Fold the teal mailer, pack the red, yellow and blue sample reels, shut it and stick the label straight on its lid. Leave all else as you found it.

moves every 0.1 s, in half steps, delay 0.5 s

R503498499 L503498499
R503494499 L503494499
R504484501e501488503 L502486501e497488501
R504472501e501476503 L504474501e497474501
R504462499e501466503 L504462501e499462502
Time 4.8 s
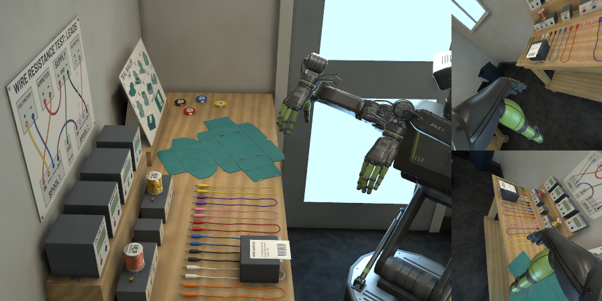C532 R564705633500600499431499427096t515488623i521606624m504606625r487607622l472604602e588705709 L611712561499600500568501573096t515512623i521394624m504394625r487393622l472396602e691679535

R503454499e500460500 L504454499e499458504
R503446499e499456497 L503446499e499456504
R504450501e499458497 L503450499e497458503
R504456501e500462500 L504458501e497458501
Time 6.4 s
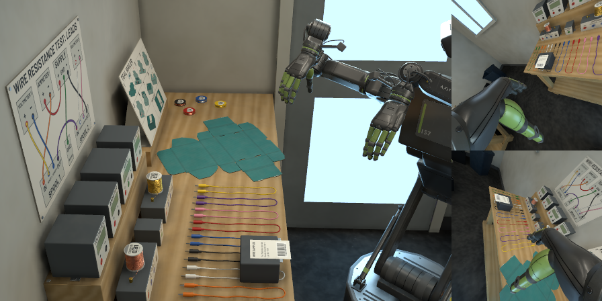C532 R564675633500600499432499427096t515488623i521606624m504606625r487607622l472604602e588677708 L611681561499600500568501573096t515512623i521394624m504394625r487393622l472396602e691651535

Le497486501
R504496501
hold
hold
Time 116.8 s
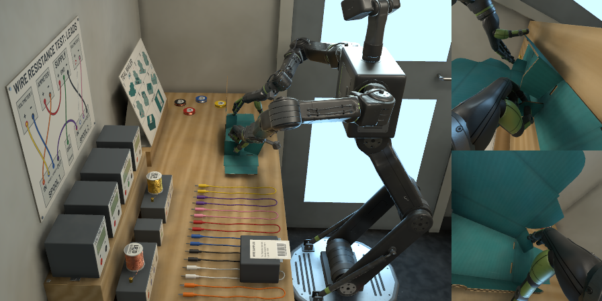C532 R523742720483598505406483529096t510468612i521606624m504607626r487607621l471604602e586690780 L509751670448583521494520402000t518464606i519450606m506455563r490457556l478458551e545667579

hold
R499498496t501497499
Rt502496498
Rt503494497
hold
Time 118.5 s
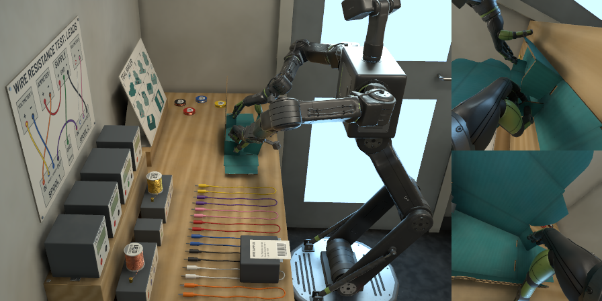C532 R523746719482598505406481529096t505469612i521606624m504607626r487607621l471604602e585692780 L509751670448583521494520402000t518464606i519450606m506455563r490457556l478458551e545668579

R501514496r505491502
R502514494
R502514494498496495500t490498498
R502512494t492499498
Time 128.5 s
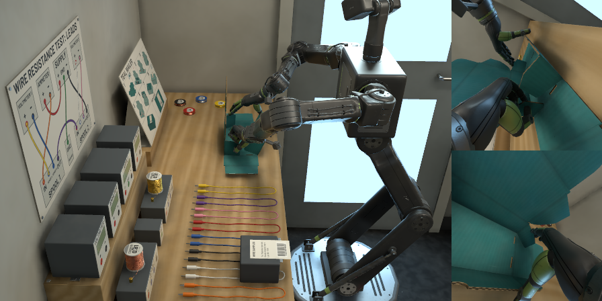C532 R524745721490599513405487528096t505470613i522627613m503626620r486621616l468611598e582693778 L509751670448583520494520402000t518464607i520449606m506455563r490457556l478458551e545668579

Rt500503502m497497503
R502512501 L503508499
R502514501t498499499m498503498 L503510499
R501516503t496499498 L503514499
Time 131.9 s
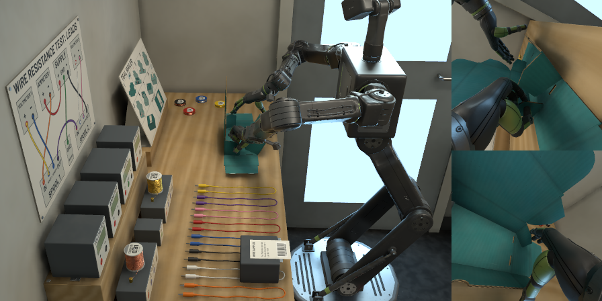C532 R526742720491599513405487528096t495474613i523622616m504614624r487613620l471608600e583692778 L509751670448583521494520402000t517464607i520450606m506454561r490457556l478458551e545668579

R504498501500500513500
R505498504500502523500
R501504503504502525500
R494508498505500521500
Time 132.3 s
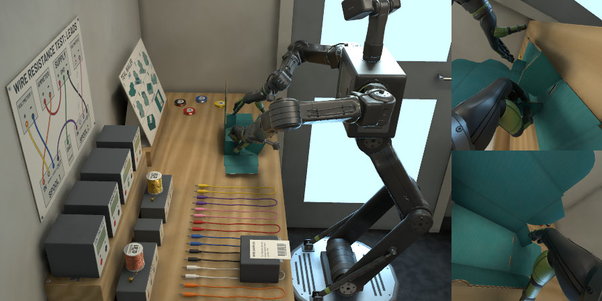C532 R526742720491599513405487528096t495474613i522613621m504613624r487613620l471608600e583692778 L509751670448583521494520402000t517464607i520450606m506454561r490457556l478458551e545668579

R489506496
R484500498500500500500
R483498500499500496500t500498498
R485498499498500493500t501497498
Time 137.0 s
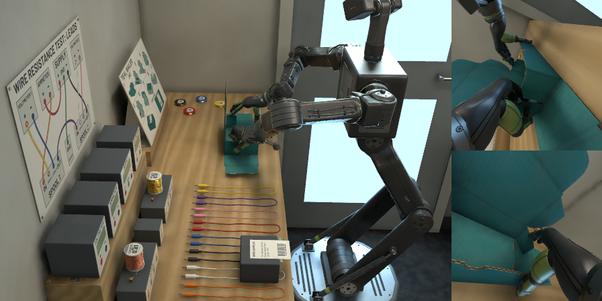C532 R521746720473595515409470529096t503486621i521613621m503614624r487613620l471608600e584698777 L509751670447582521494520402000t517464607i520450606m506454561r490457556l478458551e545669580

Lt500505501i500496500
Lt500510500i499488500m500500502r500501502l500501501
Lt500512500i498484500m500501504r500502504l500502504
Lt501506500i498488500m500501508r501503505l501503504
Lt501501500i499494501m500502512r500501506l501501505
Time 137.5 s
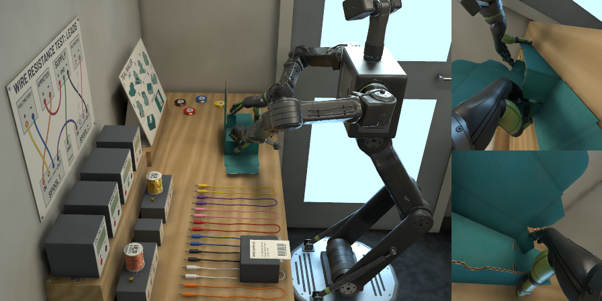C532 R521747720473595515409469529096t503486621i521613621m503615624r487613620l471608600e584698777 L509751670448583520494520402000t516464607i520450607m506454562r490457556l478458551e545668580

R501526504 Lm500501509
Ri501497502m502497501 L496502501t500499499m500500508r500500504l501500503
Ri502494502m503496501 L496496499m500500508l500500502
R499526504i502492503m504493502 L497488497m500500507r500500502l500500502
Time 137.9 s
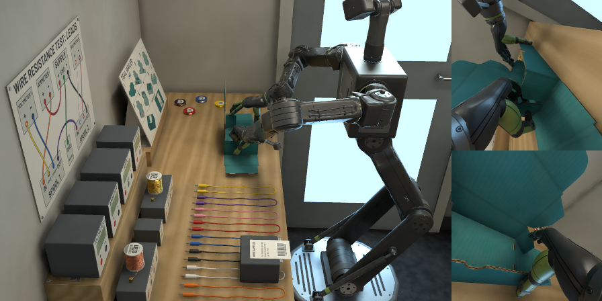C532 R521747720473595515409470529096t503486621i521614621m503615624r487613620l471608600e584698777 L509751670448583521494520402015t516475607i518435607m506455565r490459558l478460553e545668579

Ri502489505m506488504 L499470496
Ri503495503 L502452494m500500503r500500501
R504526501m506486503 L505440491m500500497
L509440486501500496500i499500500m500501495
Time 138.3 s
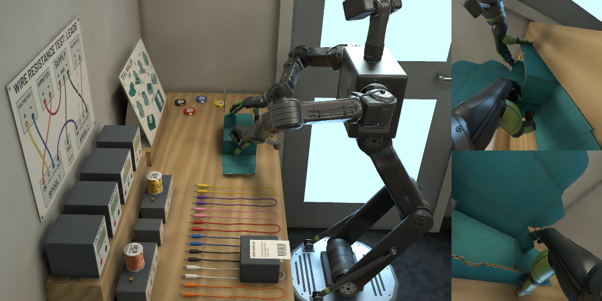C532 R521747720473595515409470529096t503486621i521616620m502617623r487613620l471608600e584698777 L510750670448583521494521402015t517474607i518432608m506456575r490460564l479461558e545668579

L512452479502498484500m500500494
L513466471503498469500
R504524501m497499501 L511472468503498463500
R504526501m494498501 L510472467503496463500m500500499
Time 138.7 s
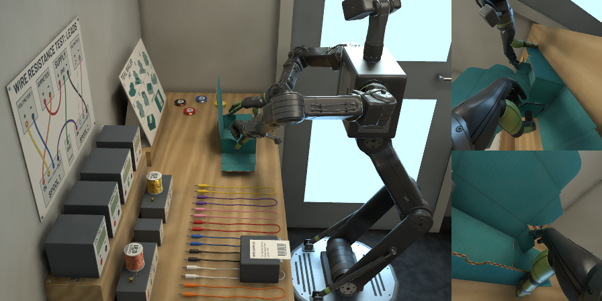C532 R520747720473595515409470529096t503486621i525620618m505617623r487613620l471608600e584698777 L510743669448583521493520402015t517474606i518432608m506457581r490459566l478461559e546662578

Rm493496502 L511474468502496465500
Ri500489506m496493503 L513474469504498465500
R506522502i500487507m501491504 L511472468505498463500
R506524502m507490503 L511474470503498467500e512492483
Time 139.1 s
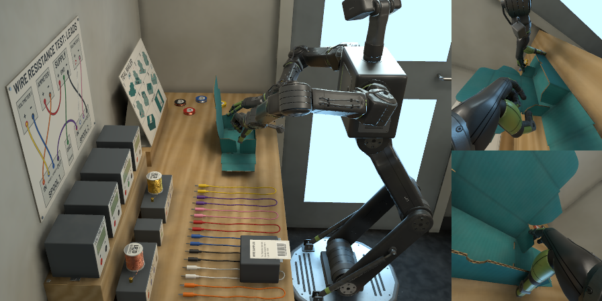C532 R520748720473595514409470529096t503487621i526621617m507614623r487613620l471608600e584698777 L513733664461590522498523403015t517474606i517432608m506457575r490460566l478461559e550652573

Ri500487507m508490502 L506486483500498481500e505498491
hold
R505524504
R505526504
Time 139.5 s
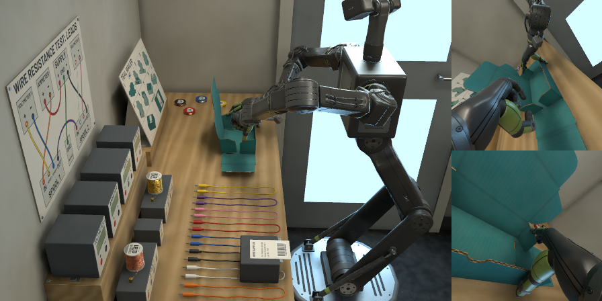C532 R520748720474595514409471529096t503487621i525625614m499615624r486612620l471608600e584698777 L517728656486596523506524403015t517474606i517432608m506457574r490460566l478461559e554647568

hold
hold
L499500502
R505526504 L499500504
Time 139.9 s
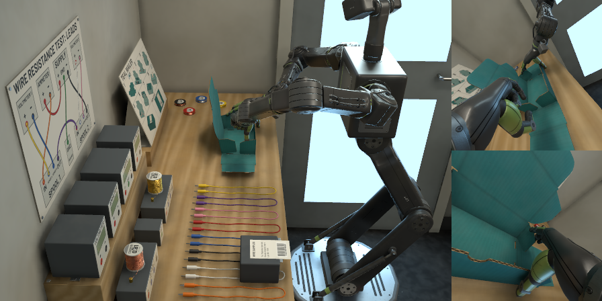C532 R520748720473595514409470529096t503487621i528627613m504610625r487612620l471608600e584698777 L519725653497597524510524403015t517474606i517432608m506457574r490460566l478461559e556646566

hold
hold
Rm500503499 L497504497t500501500i500499500
Rm500506498 L492526476496506499500t498509501i499490499
Rm500507497 L485550454492512499500
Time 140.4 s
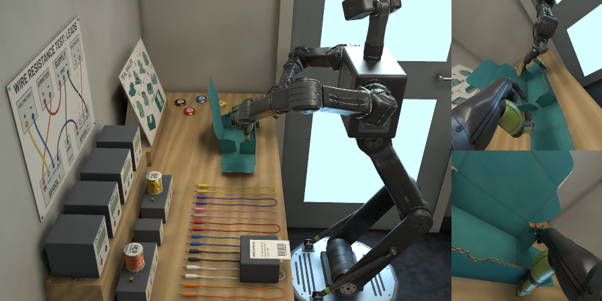C532 R520749720473595514409470529096t503487621i528627613m504610625r487612620l471608600e584698777 L519726653497597524510524403015t517474606i517432608m506457574r490460566l478461559e556646566

R504524501m502504498 L483562445492514499500i499493500
R506524502m504499501 L485566446490514499500t500503500e494558481
Rm506492503 L491576448485508499500e497564478
R508524503m507490504 L496586452485502501500e497560484
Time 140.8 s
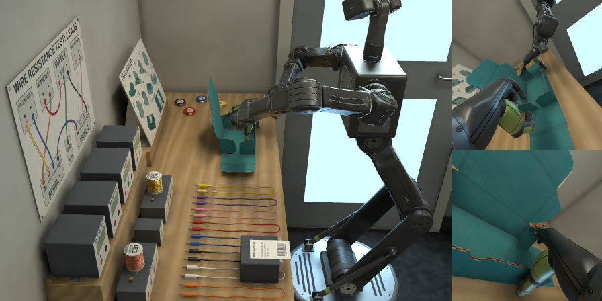C532 R520749720473595514409470529096t503487621i528628612m503613624r487612620l471608600e584698777 L518727653497597524509524403016t517475606i517431608m506457574r490460566l478461559e556646566

L499580472489500500500e497558490
Rm500494502 L501564492e493548502
R506526502m499491503 L502536501e494528504
Rm498488503 L499510502
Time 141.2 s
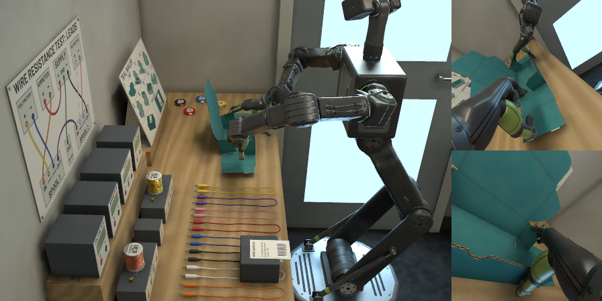C532 R520750720473595514409470529096t503486621i528631610m503619622r487612620l471608600e584699777 L515741641500599516500516401029t515483607i516422608m506457574r490460566l478461559e554656563

Rm501487503
R508528503m503487503
Rm505489503
hold
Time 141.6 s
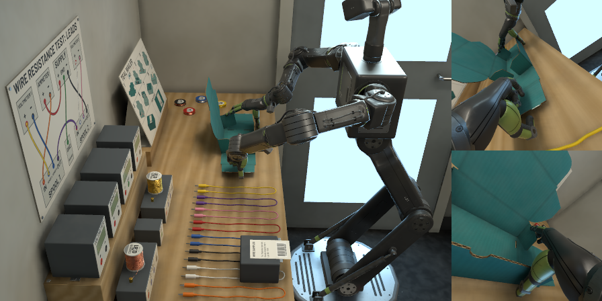C532 R520750720473595514409470529096t503487621i528630610m503617623r487612620l471608600e584699777 L515756635500599510500510401029t516484607i516422608m506457574r490460566l478461559e553668561

L499500502
Rm502503500
Rm503505500
R505526504m504505499
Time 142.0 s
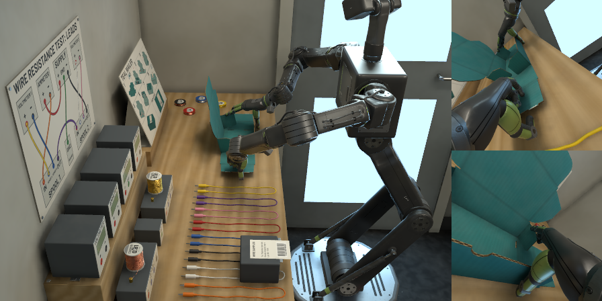C532 R520750720472595514409469529096t503487621i527630610m502612624r487612620l471608600e584699777 L515757635500599510500510401029t516484607i516422608m506457574r490460566l478461559e553669561

R505526504m505501500
Rm506495502
Rm507489503
hold
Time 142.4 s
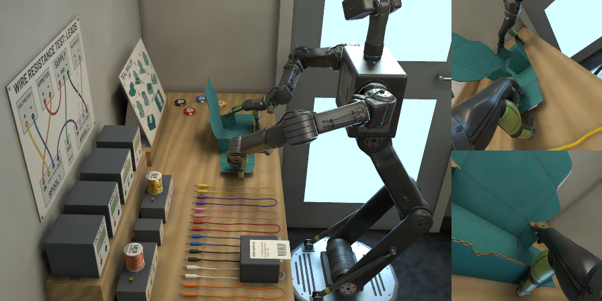C532 R520750720472595515409469529096t503487621i528631610m503614624r487612620l471608600e584699777 L515757635500599510500510401029t516484607i516422608m506457574r490460566l478461559e553669561

hold
hold
hold
hold
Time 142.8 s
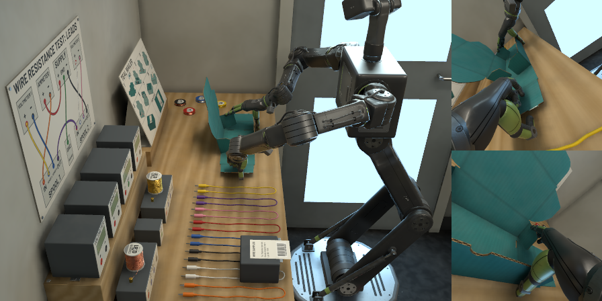C532 R520750720472595514409469529096t503486621i529632609m504618623r487612620l471608600e584699777 L515757635500599510500510401029t516484607i516422608m506457574r490460566l478461559e553669561

R509524503499500480500
R512522502497500478500
R515522501495500477500m497498501
R516522502496502475500m495497501
R518522502496502475500m494496501
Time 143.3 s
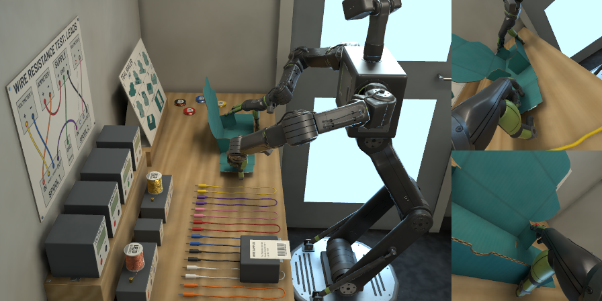C532 R520750720472595514409469529096t503486621i529632609m506615624r487612620l471608600e584699777 L515757635500599510500510401029t516484607i516422608m506457574r490460566l478461559e553669561

R518520502496502475500m498494501
R516520502495502477500m503493501
R516522502495500477500m507493502
R514524503497500478500
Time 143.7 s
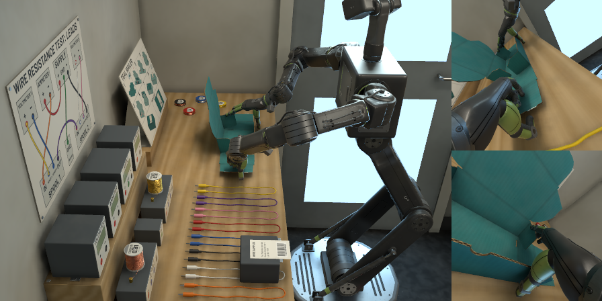C532 R521750719475596513408472529096t503487621i529632609m505614624r487612620l471608600e584698777 L515757635500599510500510401029t516484607i516422608m506457574r490460566l478461559e553669561

R512524502m505503500
R509524503497502480500m505506499
R497500503500500500500m505507499
Rm505505499
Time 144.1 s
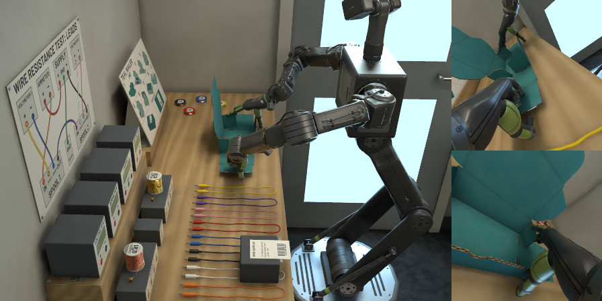C532 R523749719480597512407478530096t503487621i527634607m500612624r486612620l471608600e584698777 L515757635500599510500510401029t516484607i516422608m506457574r490460566l478461559e553669561

Rt501502501i497487508m502501499
Rt502506502i497493504m499496500
Rt502507503i496494504m497495501
R506516502497502484500t501504501m495491501
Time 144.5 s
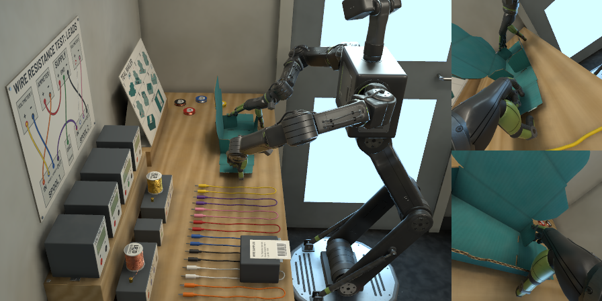C532 R524749719483598511407480530096t503487621i528635606m504614624r487612620l471608600e584697777 L515757635500599510500510401029t516484607i516422608m506457574r490460566l478461559e553669561

R508526503496502471500t500499500i497494504m496489502
R510528501496502469500t500496499m499487503
R509528503498502476500t499499499i498484511m504490503
R507526505m507493504
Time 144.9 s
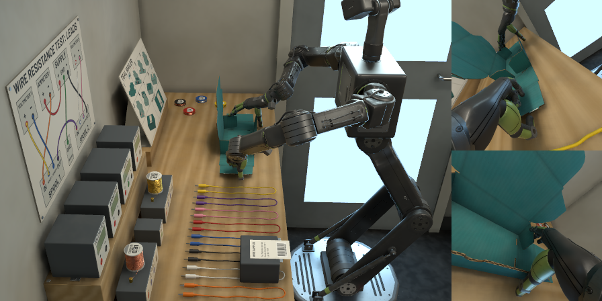C532 R523748719478597512407476529096t504488622i528628612m506618623r487612620l471608600e585698777 L515757635500599510500510401029t516484607i516422608m506457574r490460566l478461559e553669561

Rt499501500m507497503
hold
R506528506
hold
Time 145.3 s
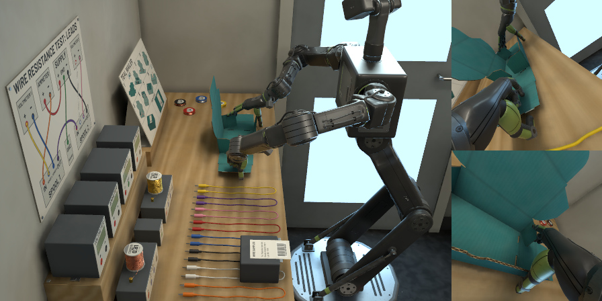C532 R524749718487599510406484530096t504490622i527638604m499612624r486612620l471608600e584697777 L515757635500599510500510401029t516484607i516422608m506457574r490460566l478461559e553669561

Rt499494498m501505497
Rt500502501m501505496
Rm501505496
Rt501504501m503505496
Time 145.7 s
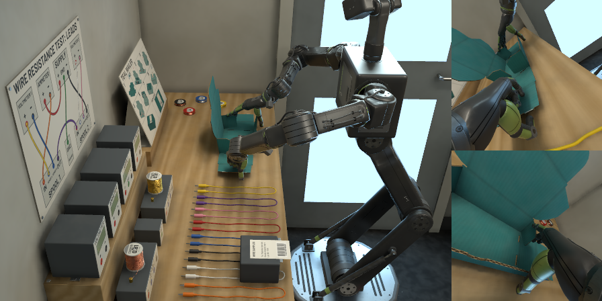C532 R524749718486599511406484530096t503490622i529638604m504610626r487612620l471608600e583697777 L515757635500599510500510401029t516484607i516422608m506457574r490460566l478461559e553669561

Rm505503499
Rm506501501
Rm506495504
hold
hold
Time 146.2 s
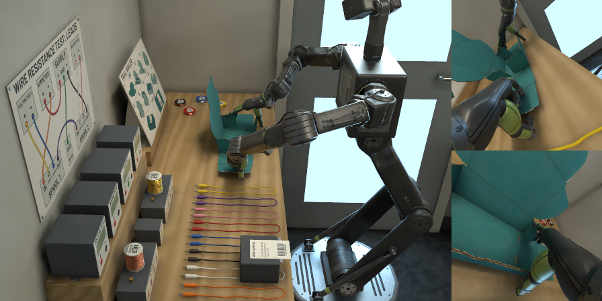C532 R524749718487599511406484530096t503489622i529640602m502614623r487612620l471608600e583697777 L515757635500599510500510401029t516484607i516422608m506457574r490460566l478461559e553669561

Rm498497501
Rm497495501
Rm497493502
Rm500491502
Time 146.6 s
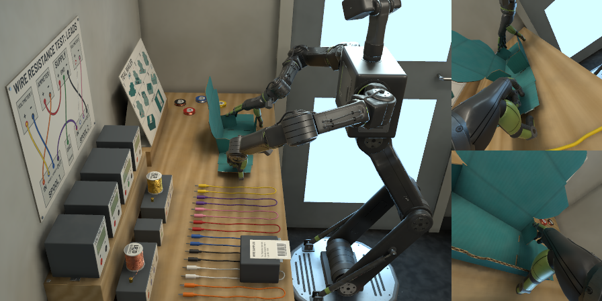C532 R524749718487599510406484530096t504490622i529640601m505617623r487612620l471608600e583697777 L515757635500599510500510401029t516484607i516422608m506457574r490460566l478461559e553669561

R509524505t500501501m503490503
Rm506492502
hold
hold
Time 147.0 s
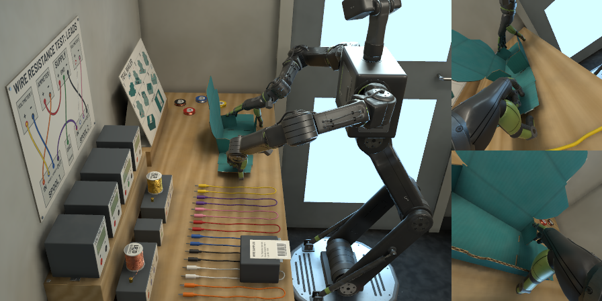C532 R524749718487599510406484530096t504490622i528640602m502615624r487612620l471608600e583697777 L515757635500599510500510401029t516484607i516422608m506457574r490460566l478461559e553669561

hold
R507526505
hold
hold
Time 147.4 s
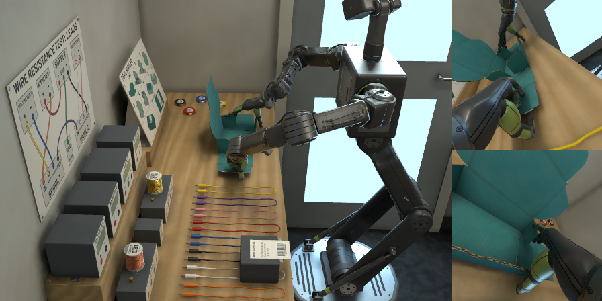C532 R524749718487599510406484530096t503491622i528639602m502610625r487612620l471608600e583697777 L515757635500599510500510401029t516484607i516422608m506457574r490460566l478461559e553669561

R508526507
R511526506
R513526507
R515528505m500505499
R517528506m500509498
R517526506m500511497
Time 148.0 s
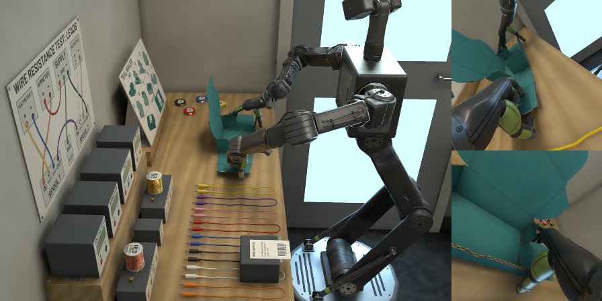C532 R524749718487599511406484530096t504491622i529639602m504609625r487612620l471608600e583697777 L515757635500599510500510401029t516484607i516422608m506457574r490460566l478461559e553669561

R517524506m502508497
R516524504t500501500m503503499
R514526503m505495501
Rm505488503
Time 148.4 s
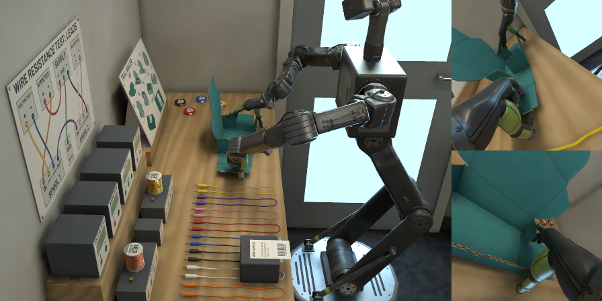C532 R525749718486599510406484530096t504491622i529640601m504610625r487612620l471608600e584697777 L515757635500599510500510401029t516484607i516422608m506457574r490460566l478461559e553669561

R499498502500500500500m505489503
R497498503
Ri496488509m503500501
Rt502502501i495494504m503502499
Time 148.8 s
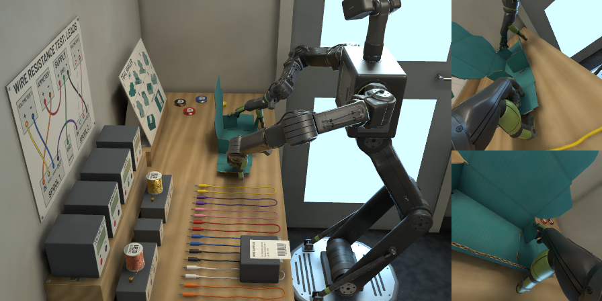C532 R526750718487599510406484530096t504491623i528641600m502621622r487612620l471608600e584698777 L515757635500599510500510401029t516484607i516422608m506457574r490460566l478461559e553669561

Rt502500501i495495504
R505520504499502485500i494496504m503500500
R507532505497504478500i494496503m502498501
R509536505497504478500t499500500
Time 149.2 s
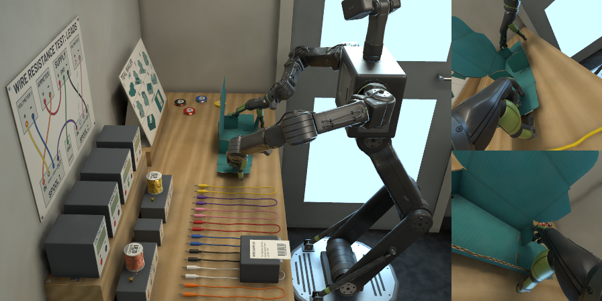C532 R525749718482598511407480529096t504492622i528632609m506610625r487612620l471608600e585698777 L515757635500599510500510401029t516484607i516422608m506457574r490460566l478461559e553669561

R509532505499502480500t499501500i498487510m502494501
R508530507m502494502
R499500504500500500500m502494502
hold
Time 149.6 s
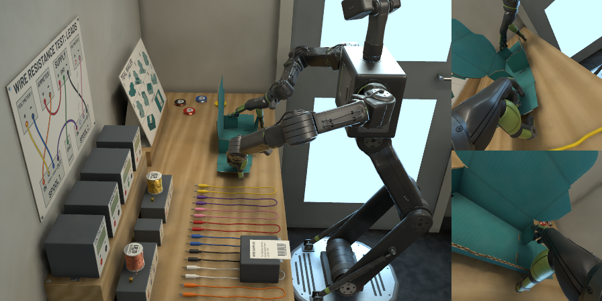C532 R526749718485598511406482529096t505492623i528636605m506614624r487612620l471608600e584698777 L515757635500599510500510401029t516484607i516422608m506457574r490460566l478461559e553669561

R501506503t501503501i496494505m503499500
Rt501504501i496498502
Ri495498502
Rt500499500i495496503m502499500
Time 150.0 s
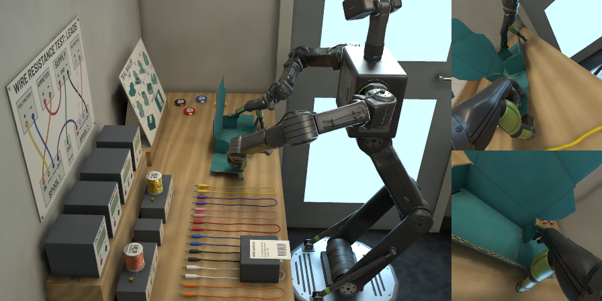C532 R526750718487598511406484530096t504492623i526639603m506615623r487612620l471608600e584698777 L515757635500599510500510401029t516484607i516422608m506457574r490460566l478461559e553669561

R504510501497502490500m502497501
R507520505497502486500i495496504
R511534506495504477500t500501500i495497503
R510534508495504477500i495494505m501496501
